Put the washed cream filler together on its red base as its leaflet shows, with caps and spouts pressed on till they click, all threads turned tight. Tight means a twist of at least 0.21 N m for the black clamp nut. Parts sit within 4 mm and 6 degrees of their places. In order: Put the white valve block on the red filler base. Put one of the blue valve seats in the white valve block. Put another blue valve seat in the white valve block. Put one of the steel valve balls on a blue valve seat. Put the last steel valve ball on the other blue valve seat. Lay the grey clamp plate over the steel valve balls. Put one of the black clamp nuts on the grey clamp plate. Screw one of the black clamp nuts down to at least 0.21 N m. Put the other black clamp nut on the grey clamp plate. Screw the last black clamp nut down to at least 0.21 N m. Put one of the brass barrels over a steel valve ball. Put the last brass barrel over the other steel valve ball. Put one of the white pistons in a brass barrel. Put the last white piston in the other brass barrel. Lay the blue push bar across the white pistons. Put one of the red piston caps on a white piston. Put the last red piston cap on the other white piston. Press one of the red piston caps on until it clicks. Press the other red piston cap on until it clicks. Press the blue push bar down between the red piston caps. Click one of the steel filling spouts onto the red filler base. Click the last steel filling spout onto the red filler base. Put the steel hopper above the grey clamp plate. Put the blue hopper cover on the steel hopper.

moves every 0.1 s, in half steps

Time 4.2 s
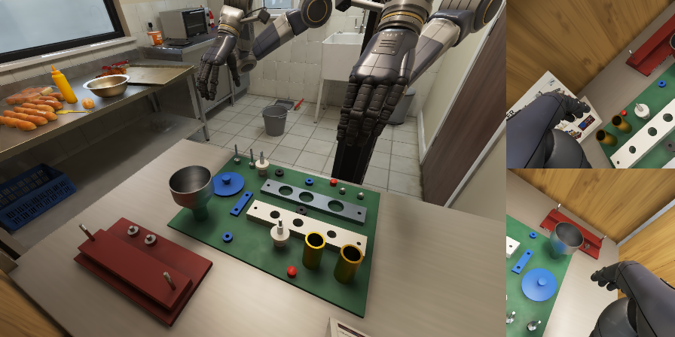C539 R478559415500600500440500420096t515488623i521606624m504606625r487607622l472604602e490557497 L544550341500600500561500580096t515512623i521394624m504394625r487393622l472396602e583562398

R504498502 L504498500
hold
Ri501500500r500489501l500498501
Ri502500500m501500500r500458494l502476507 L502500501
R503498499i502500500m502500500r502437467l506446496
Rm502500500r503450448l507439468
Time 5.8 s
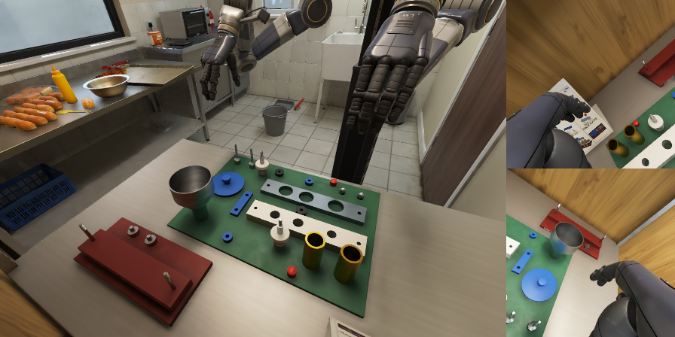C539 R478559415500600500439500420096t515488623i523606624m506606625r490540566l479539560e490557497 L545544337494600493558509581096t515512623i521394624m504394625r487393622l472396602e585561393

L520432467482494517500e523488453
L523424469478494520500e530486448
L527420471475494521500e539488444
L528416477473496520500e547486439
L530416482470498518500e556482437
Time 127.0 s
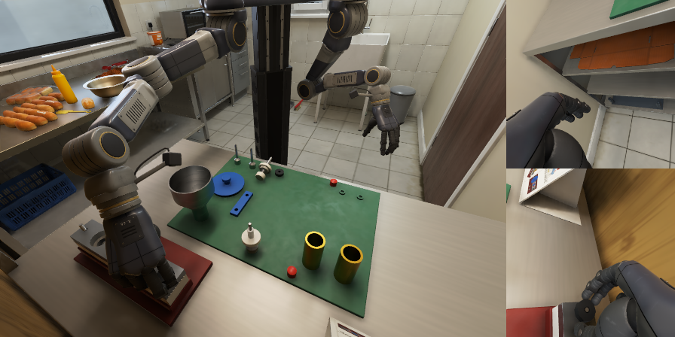C539 R455601301500600500555500416028t515525625i524568626m506568625r490540566l478539559e433544399 L610623432498600509475491596096t515512623i521394624m504394625r487393622l472396602e563596510

R501498503499440502500t500506500i500494500m500495500
R503498504500456500500t500503500i500498500
Rt500507498i499495498m500498499r500500499
R500498504499514502500t501514496i499492498m500496498r500500497l501500497
R498498504499542502500t501513496i499493498e446504537
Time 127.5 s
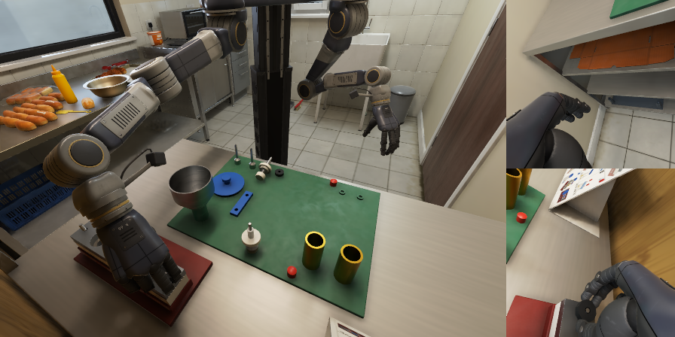C539 R455601301500600500567500426022t515529624i524566626m506565625r490540564l479539558e440544394 L610623432498600509475491596096t515512623i521394624m504394625r487393622l472396602e563596511

R500496504500556500500i499492498m500495498r500500497
R501496503500562500500r500500497l501500498
R502496501500564500500t502513497i498491498m500494498l501500498
R501496503498562499500t502512497i498492498r500500497l500500498
R501496503498562499500m500495499l500500498e492458498
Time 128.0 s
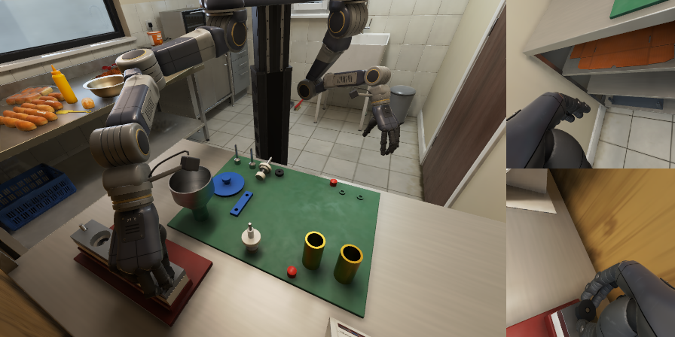C539 R455601301500600500516500401021t514529624i524565626m506565625r490540560l479539554e429540402 L610623432498600509475491596096t515512623i521394624m504394625r487393622l472396602e563596511

R503496504500564500500t503512497r500501497l500500498
R504496502500568500500l500501498
R504498502500574500500
R504498502500584500500t503513497m500495498r500501498l500501499
R502498501501598498500t503515496i499491498m500494498l500501499e570488449
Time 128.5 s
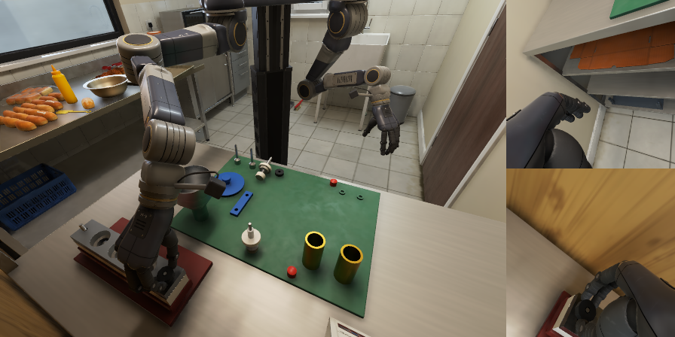C539 R455601301500600500448500414021t515528624i524565626m506564625r490541557l478541552e435531396 L610623432498600509475491596096t515512623i521394624m504394625r487393622l472396602e563596510

R502496501498604499500t503517495i499490497m500494497r500501499
R502496501500598500500t503518495r499502499l500501499
R502496501500588500500t502515496i498492498m500495498r500501500
R502496501500556500500t501506499i499497500m500498500
R501496503500522500500t501499500i500501500m500501500r500499500l500499501
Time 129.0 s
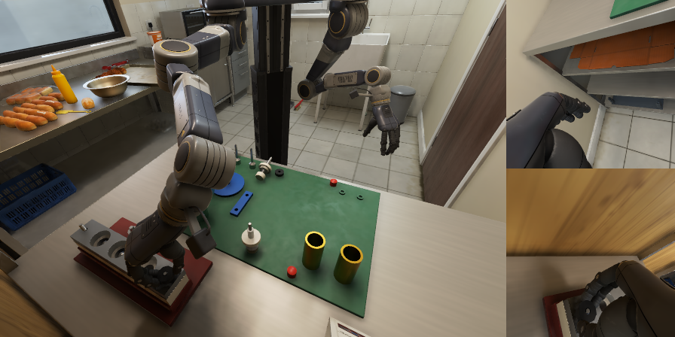C539 R455601301499600500405499469022t513528625i524565626m506565625r490542556l478542551e457534384 L610623432498600509475491596096t515512623i521394624m504394625r487393622l472396602e563596511

Rt502498500i500502500m500502500r500499500
R501498503t502497500i500504500m500503500
Rt501497500i500505500m500504500
Rt501497500r500499502l501500502
Rt500498500m500502500r500499506l501498503
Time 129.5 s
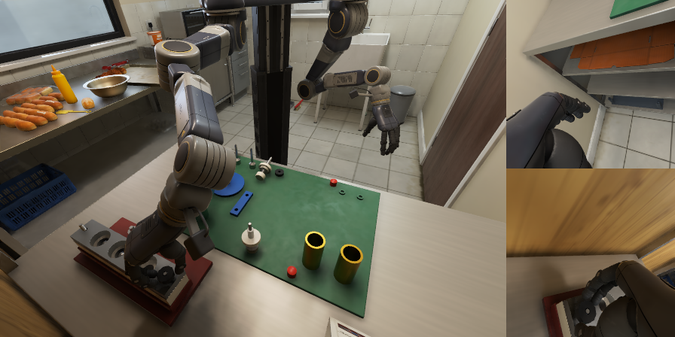C539 R455601301500600500405500470032t515523625i524570626m506569625r490541558l478540553e458534384 L610623432498600509475491596096t515512623i521394624m504394625r487393622l472396602e563596511

Rr500500505l501499505
Rt500501500r500500503
R500498504500496500500t500501500r500500502l500500502
R501498503500466500500r500500502l500500502e455484517
R499498502500432500500
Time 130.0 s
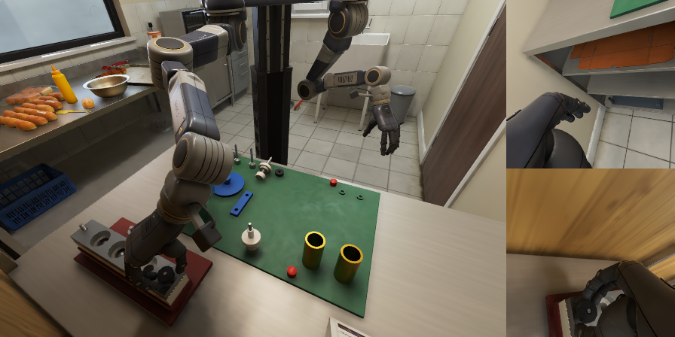C539 R456601301500600500408500460032t515523625i524571626m506570625r490540563l478539557e454533385 L610624432498600509475491596096t515512623i521394624m504394625r487393622l472396602e563596511

R497498505500412500500r500500502l500500502
R500498504498402499500r500500502e406490552
R500498504498400499500 Le501500498
R501498503500408500500r500500501
R502496501500418500500
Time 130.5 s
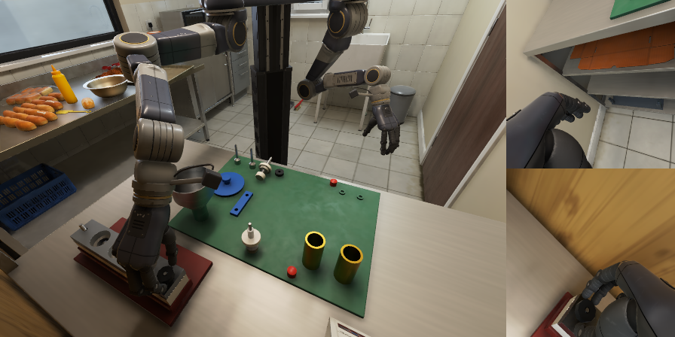C539 R455601302500600500479500402032t515523625i524571626m506570625r490541565l478539559e432531398 L610623432498600509475491596096t515512623i521394624m504394625r487393622l472396602e563596510

R499500502500428500500
R499498502498436499500
R499498502498440499500
R499498502500438500500
R501498503500436500500
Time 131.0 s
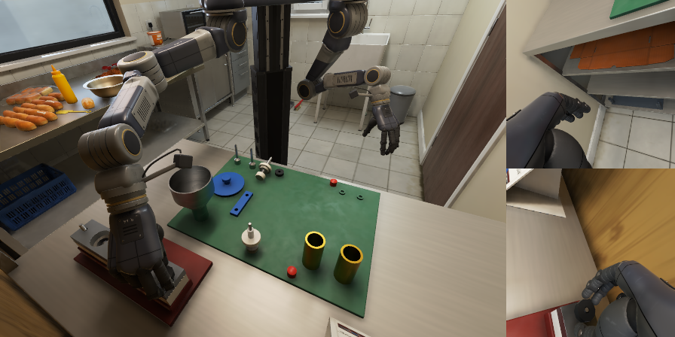C539 R455601301501600500538500407032t515523625i524571626m506570625r490540566l478539559e430541401 L610623432498600509475491596096t515512623i521394624m504394625r487393622l472396602e563596510

R503498504499436502500t500506500i499493500m500495500
R501498503499438502500
R501500503499446502500t500506500i500493500m500495500
R503500504499468502500t500502499i500496499m500499500l501500500
R502498505500488500500t500509497i499494498m500497498r500500499l501500499
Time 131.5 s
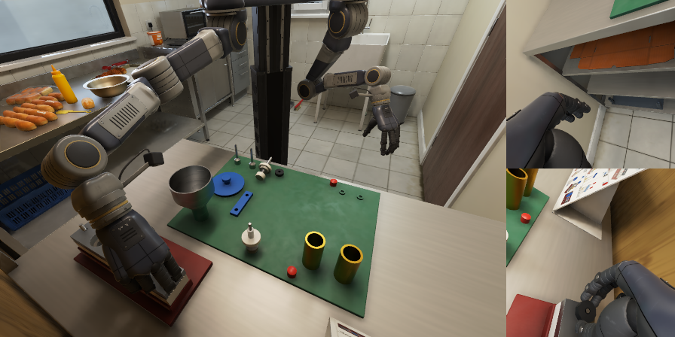C539 R455601301500600500573500432024t515527625i524565626m506566626r490540566l479539559e441543393 L610623432498600509475491596096t515512623i521394624m504394625r487393622l472396602e563596511

Rt501516495i499493497m500494497r500500497l501500497
hold
R501496503499500502500t501511497i499494498m500494498r500500497l501500497
R501496503r500500497l500500498
R499496502499516502500l500500498
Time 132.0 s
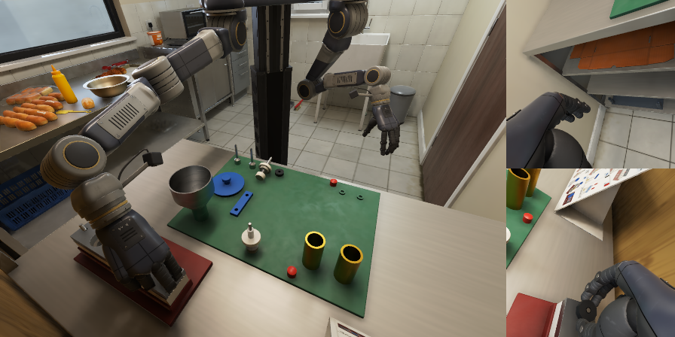C539 R455601301500600500573500432022t515529624i524565625m507566625r491540561l479539555e442543393 L610623432498600509475491596096t515512623i521394624m504394625r487393622l472396602e563596511

R499496502500540500500r499500497l500500498e453500529
R499496502500556500500t500512497l500501498
R501496503500562500500t500514496i499493498r500501497l500501498
R501496503498564499500t501516496i499492498m499492497l500501498
R501496503498562499500t501511497i499494499m499494498r500501498e479466514
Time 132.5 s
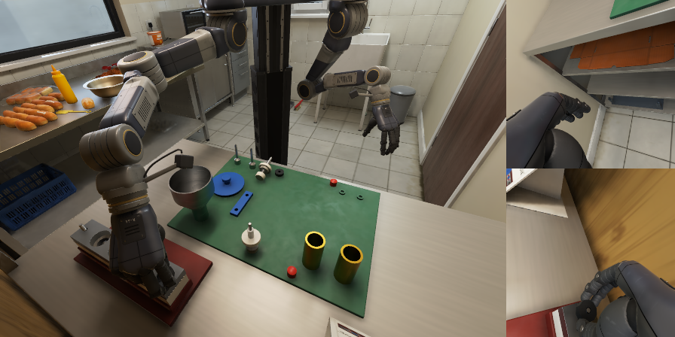C539 R455601301500600500534500406021t515529624i524565625m507566625r490541558l479540552e430541401 L610623432498600509475491596096t515512623i521394624m504394625r487393622l472396602e563596510

R499496502500562500500r500501499l500501499
R499496502500564500500l500501499
R501496503500566500500r499501499e517458482
R501498503500574500500r499501499
R501498503500584500500m500494498
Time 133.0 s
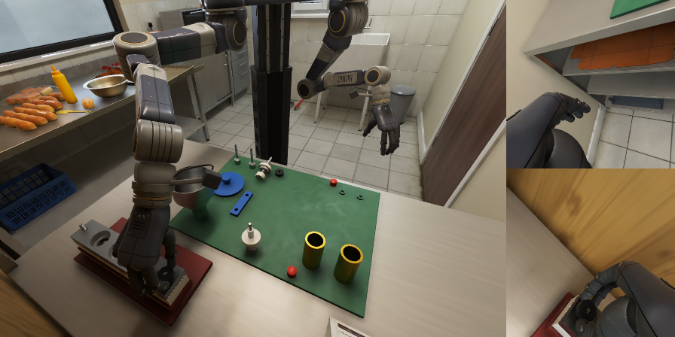C539 R455601301500600500466500406022t515529624i524565626m506566625r490542556l478542551e432531398 L610623432498600509475491596096t515512623i521394624m504394625r487393622l472396602e562595511

R501496503498596499500e566488449
R500496500498602499500
R500496500500598500500
R501496503500590500500t500511497i499495498m500495498r500501500
R500496504500560500500t501505499i500499499m500498499
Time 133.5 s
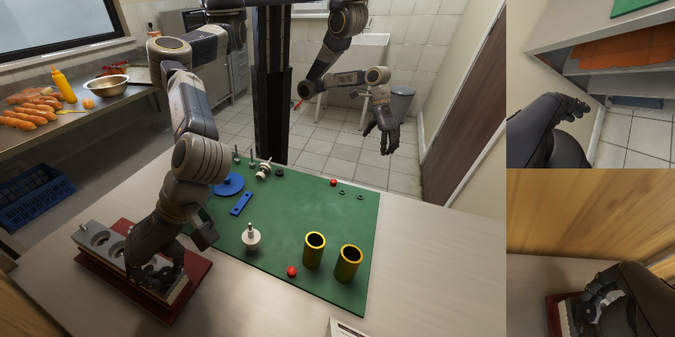C539 R455601301500600500406500465022t514528624i524564625m506566625r490543556l478542551e454532385 L610623432498600509475491596096t515512623i521394624m504394625r487393622l472396602e563596511

R502496505500524500500t501500500i500501500m500501500r500499500
Rt501498500i500502500m500502500r500499500
Rt501497500i500503500m500503500
R501498503t500497500i500504500m500504500
Rm500502500
